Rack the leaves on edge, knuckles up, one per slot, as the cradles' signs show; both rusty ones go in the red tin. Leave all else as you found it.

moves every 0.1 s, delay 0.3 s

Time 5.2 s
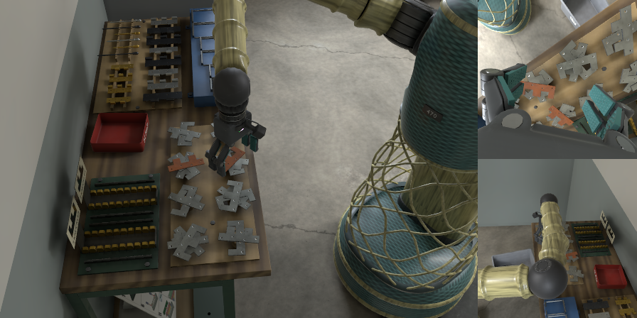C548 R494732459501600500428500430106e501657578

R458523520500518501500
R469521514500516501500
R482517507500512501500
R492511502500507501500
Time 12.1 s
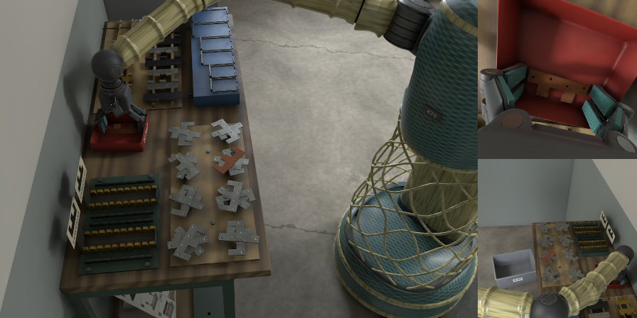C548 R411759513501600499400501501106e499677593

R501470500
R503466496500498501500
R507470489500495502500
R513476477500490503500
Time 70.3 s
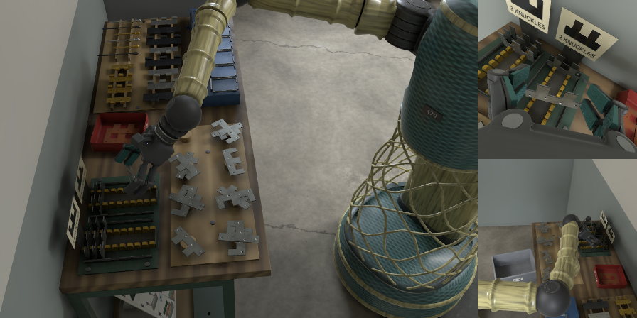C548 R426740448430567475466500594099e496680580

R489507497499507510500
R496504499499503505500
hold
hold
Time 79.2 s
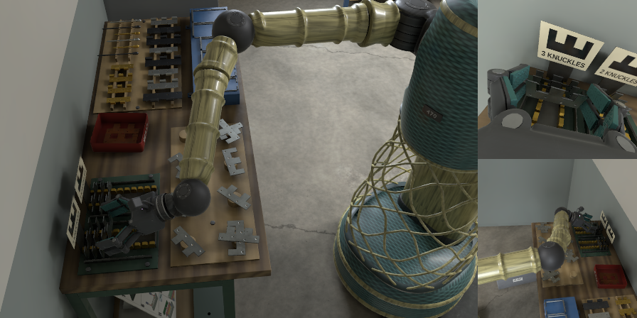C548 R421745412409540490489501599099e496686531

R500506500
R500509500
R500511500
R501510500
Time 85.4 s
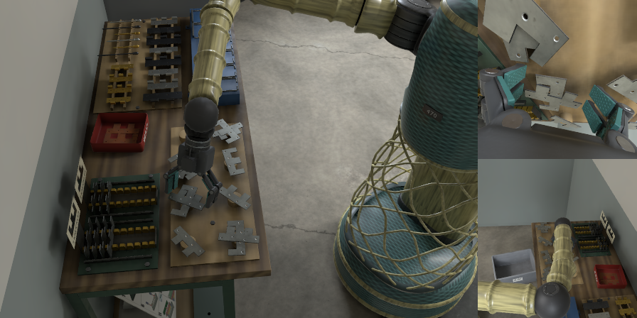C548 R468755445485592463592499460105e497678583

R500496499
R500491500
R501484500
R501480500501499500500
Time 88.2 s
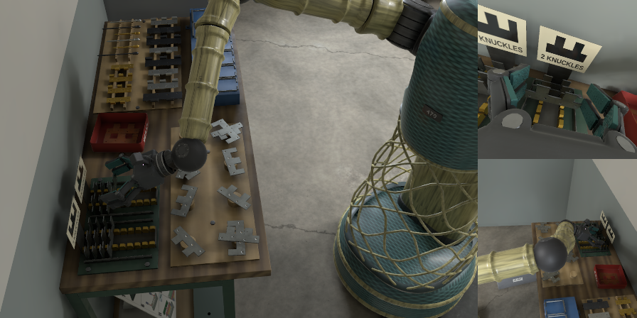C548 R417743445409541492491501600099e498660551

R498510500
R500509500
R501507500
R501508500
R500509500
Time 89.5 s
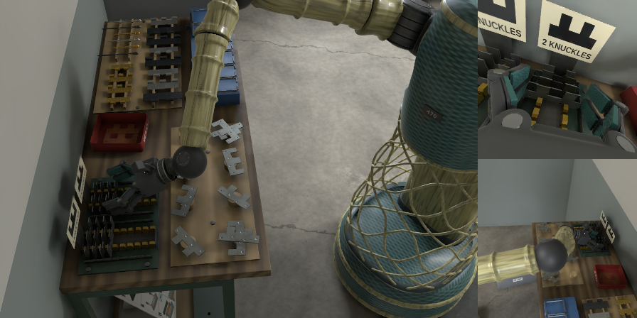C548 R417751445409541491489500599099e497663549

R503496500e499502505
R507492501e500498507
R512489501497503497500
R518487499493508493500
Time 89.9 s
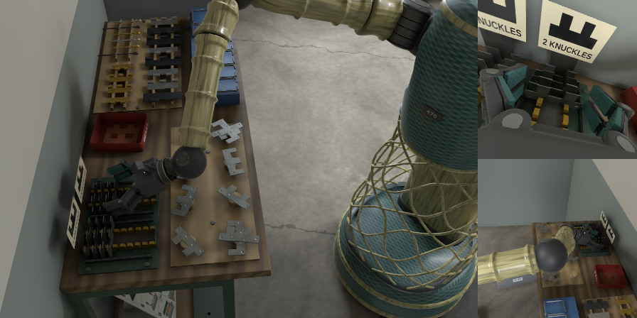C548 R416751445409541491490500599106e497663549

R528487494488513488500
R541487489483518483500e501496499
R550488485479522480500e501497497
R555490482478524478500e500500495
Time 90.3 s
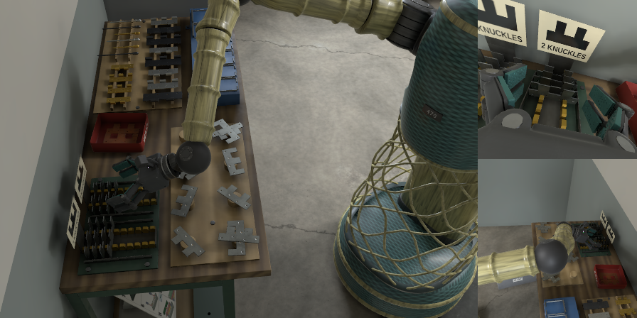C548 R421747446411545493495505600106e498661551

R557493480478524477500e499504495
R557495479478524477500e499505496
R557498479478524477500e498508497
R557499478478524477500e497511500
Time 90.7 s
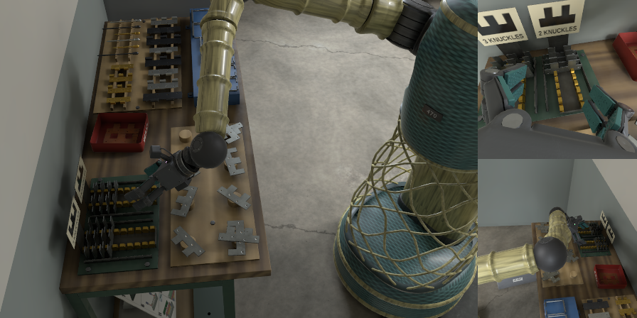C548 R441742440426567502529530591106e498660551

R557500477478524477500e496514503
R557502477478524477500e495518506
R555504477477525476500e495520510
R553507478476525476500e495523513
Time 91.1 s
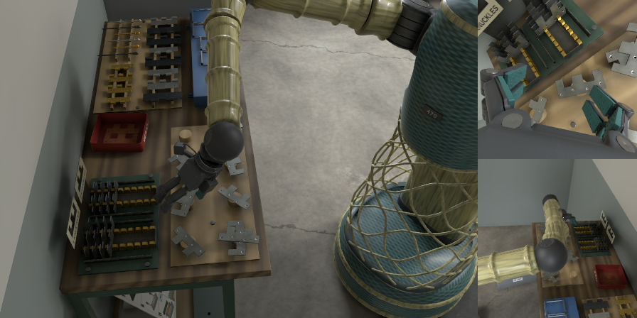C548 R466741431452588498569538561106e497663550

R546509481477524477500e495525517
R535512485480521480500e495527518
R523512490485515484500e496525517
R512511494490510489500
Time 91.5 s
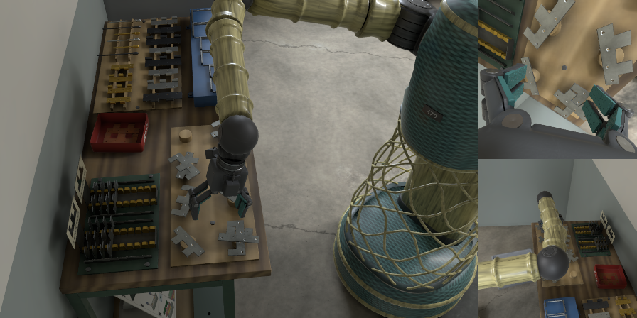C548 R489742422480596480595524519106e495671553

R505507497494506494500
R502503499497502498500
hold
hold
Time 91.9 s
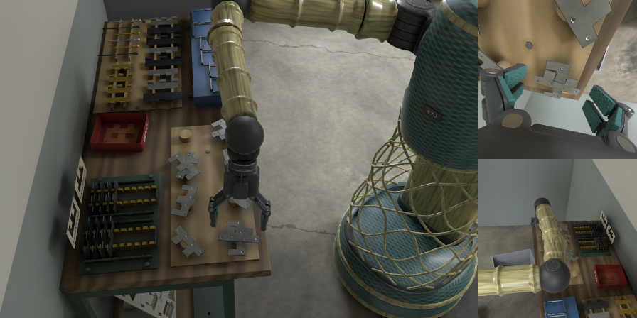C548 R500747418495592462600502492106e494680559

hold
R500504500500499499500
R501509501
R500513501
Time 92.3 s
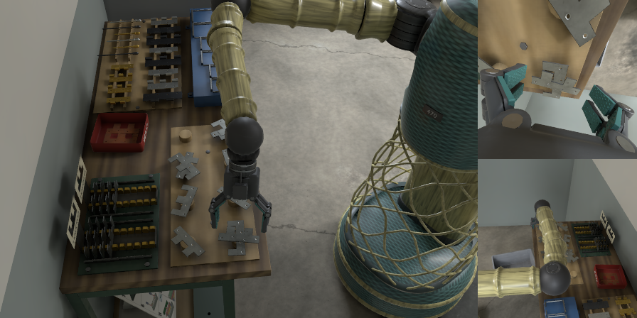C548 R501747417496591460600500490106e494681560

R500515501
R500514500
R501510500e499509501
R501505500e499507501
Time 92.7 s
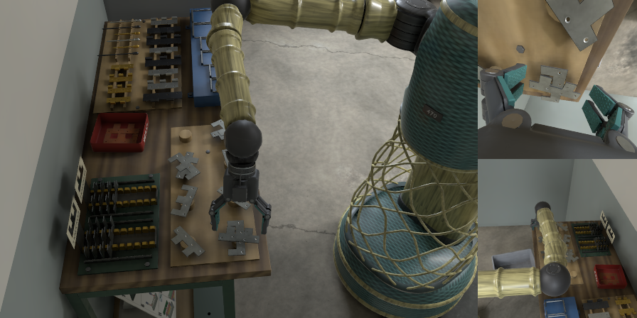C548 R501751418497591460600499491106e493682560

Re500501500
hold
hold
R500499499500500500484
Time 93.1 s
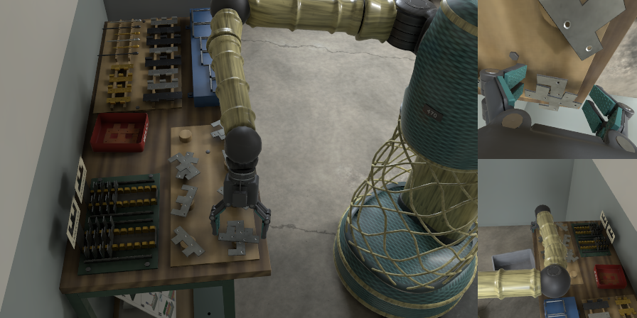C548 R501755418497591460600499491106e493685560

hold
hold
hold
R500499500
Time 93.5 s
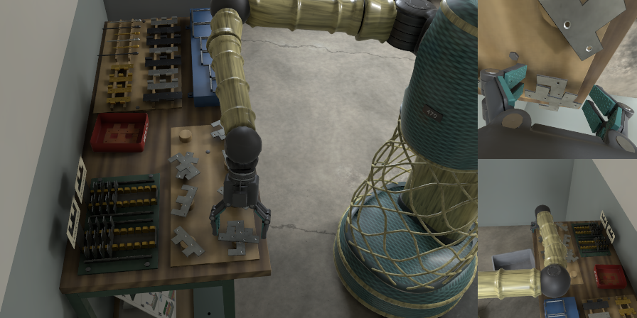C548 R501755418497591460600499491102e493685560

R500496500
R500491500
R501484500
R500480500501499501500
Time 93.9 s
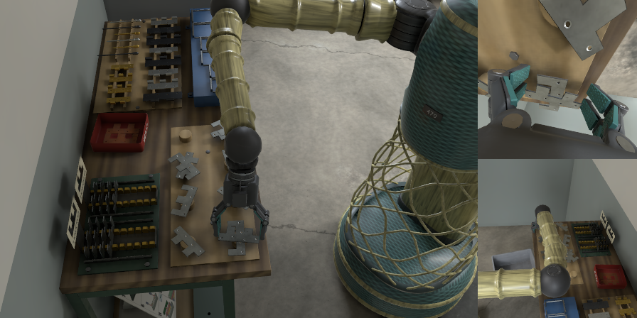C548 R501755418497591460600499491099e493685560

R496479502505494505500e501488496
R489481505510489510500
R476482510516483516500
R463483515521478520500e505472481
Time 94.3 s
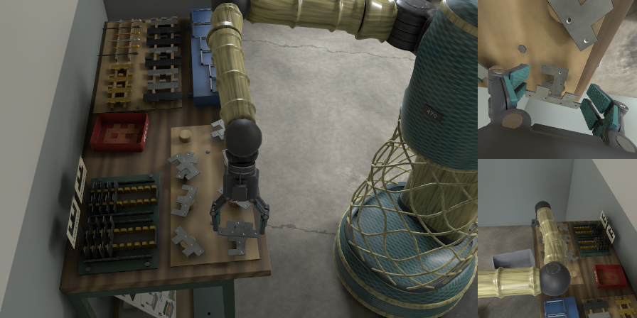C548 R500748418496592461600501493099e494681560

R454486519523476523500e506473483
R449490521523476524500e506475485
R446492522523476524500e505479489
R445494522523476523500e504484492
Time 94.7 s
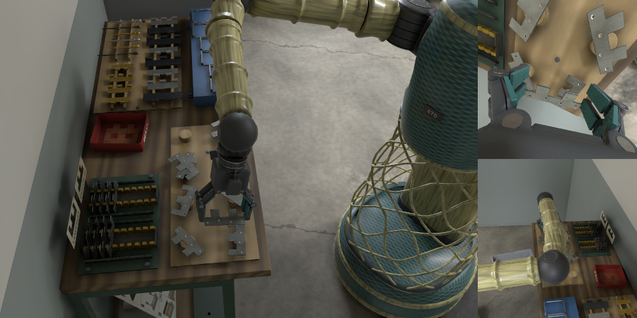C548 R488741423481596481594523524099e495672555

R445497521523476523500e504486495
R444499521523477523500e504487498
R444501521522477523500e503490501
R444502520522476523500e502493504
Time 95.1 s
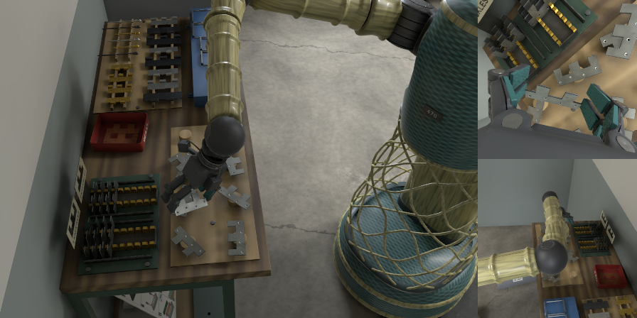C548 R465739432453588499567536564099e497664551

R445505519522475523500e500498506
R447508517522476523500e500499506
R456510514519479521500e499502504
R467511509516482517500e499504503
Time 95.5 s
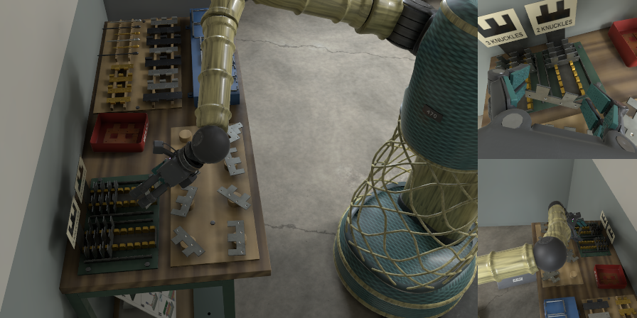C548 R441739441426567503528526592099e498660551

R479510504511487511500e499504501
R489508501507492507500e499504500
R496504500
hold
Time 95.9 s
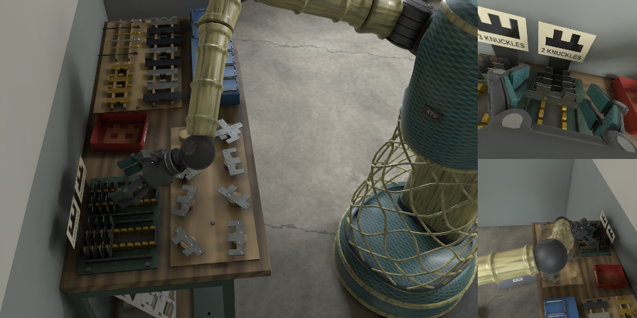C548 R423744445411545494495504600099e498660553

hold
hold
R500502501500500501500
R500505501
R501509500
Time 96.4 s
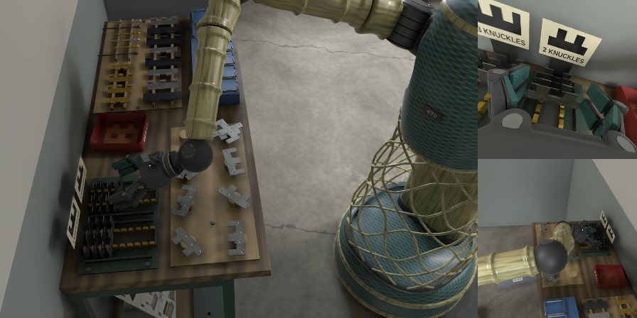C548 R421745446410542492491500600099e498661552

R501511500
R500510500
R500507499
R500504500
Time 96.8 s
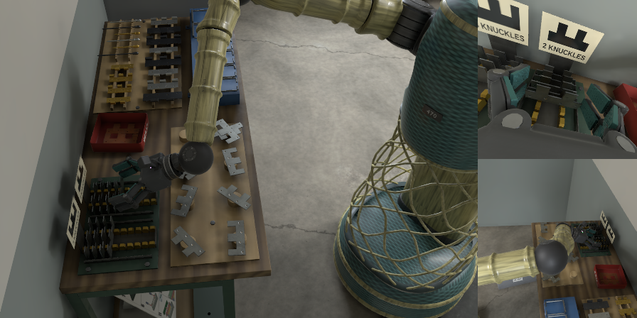C548 R421748446409541492491500600099e497662552

hold
hold
hold
R500499499500500500510
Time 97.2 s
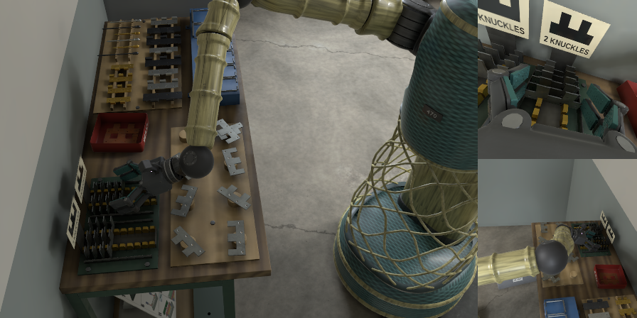C548 R421751446409541491491500600099e497664551

R500499500500500500507
hold
R501500500
R503497499
R507493500e500499504
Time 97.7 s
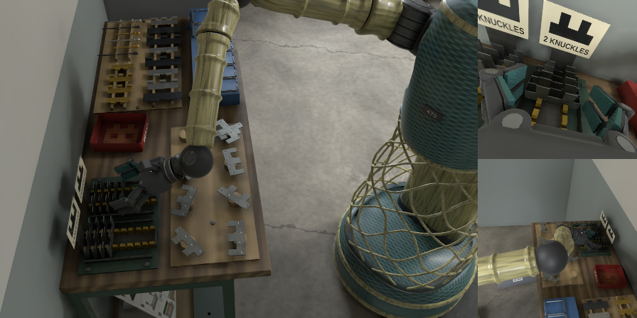C548 R421751446409541491491500600106e497664551

R513489499501500497500
R519487497501500490500
R529487491501501482500
R541487484502501475500e506481500
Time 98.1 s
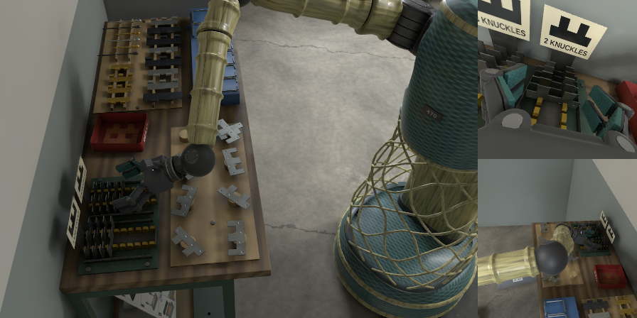C548 R423749446409542492491500600106e497663552

R551489477502501470500e505485495
R555492473502501468500e504489489
R556495471502501468500e502496483
R556497470502501467500e500503480
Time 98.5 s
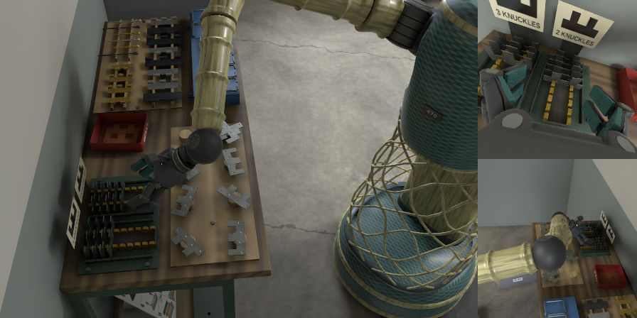C548 R437744442425566494492500600106e499656553

R557499470502501467500e498511477
R557501469502500467500e497517475
R555503469502500466500e496524472
R555506470502501465500e496529470
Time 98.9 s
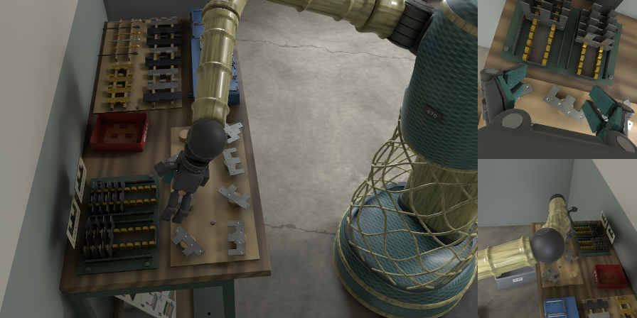C548 R461742430462593497493500600106e500654547

R549509473501501466500e496532472
R539512478501501470500e496535475
R526512486501501477500
R514512493500501484500
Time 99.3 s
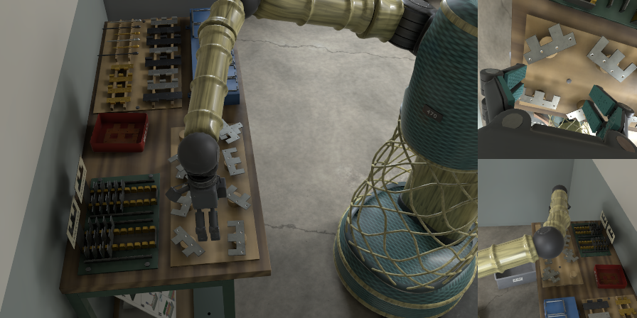C548 R485743417510599501494500600106e499662535

R505507497500501491500
R502503499500500496500
hold
hold
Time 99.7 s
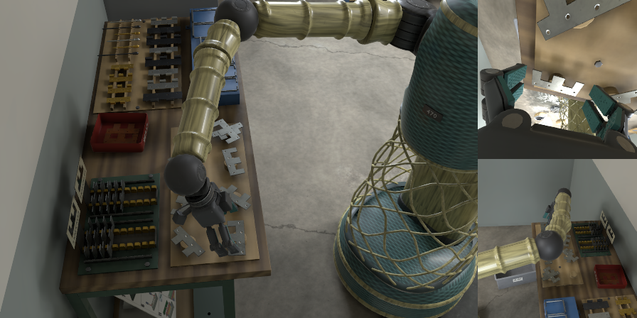C548 R494748412539592502496500600106e498674528

hold
hold
hold
hold
R501504501
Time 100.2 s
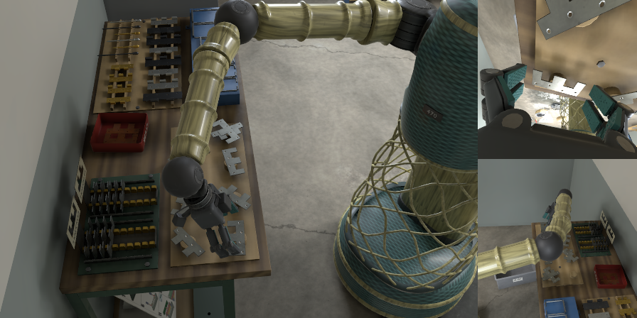C548 R494748412541591502495500600106e498676527

R502508501501500500500
R502512501
R501514500
R500513500
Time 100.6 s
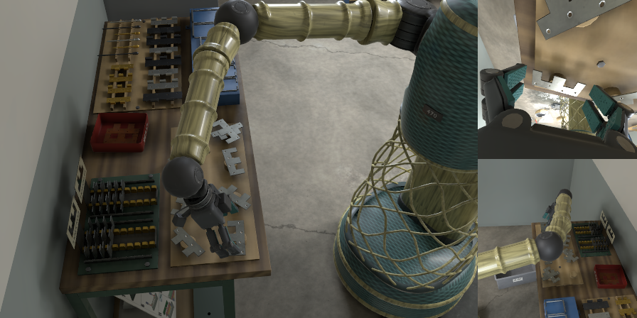C548 R494749412540591502495500600106e498676527

R500509500
hold
hold
hold
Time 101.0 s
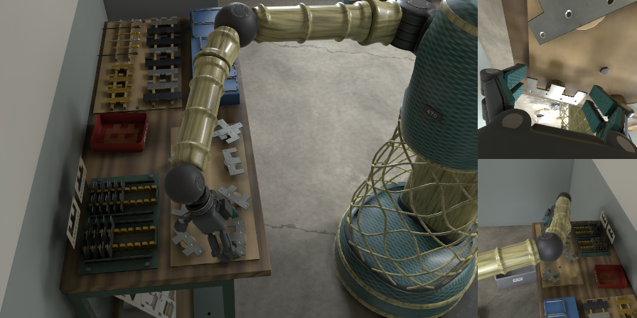C548 R495754412541591503495499600106e497678526

R500500500
R500500500500500500484
hold
hold
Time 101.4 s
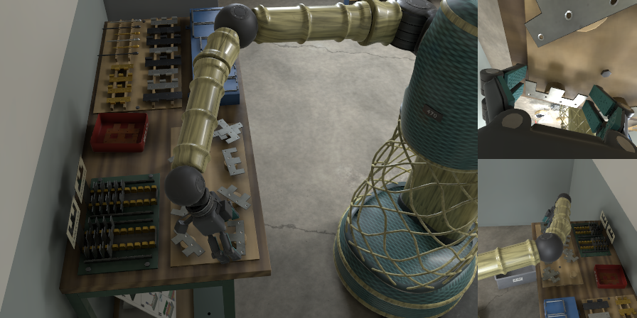C548 R495755412541591503495499600106e497679526

hold
R501498500
R501494500
R500488500
R500482500e500496501
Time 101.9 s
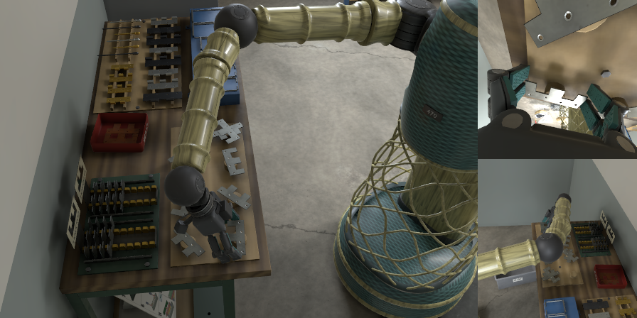C548 R495755412541591503495499600099e497679526

R497479500500500504500
R492480500500499511500
R481481500499499519500
R467483500499499527500
